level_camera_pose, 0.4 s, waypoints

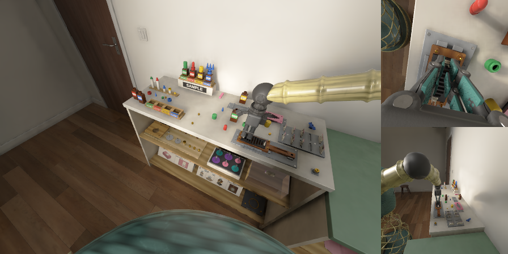R 286 542 489, 0 100 1, 49 -1 87, 12. Base. Head 10 45. Camera 592, 0 71 70, 100 0 0
R572635372500600501549499587012 B500500500 E500500

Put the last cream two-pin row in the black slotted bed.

R572637372500600501549499587008
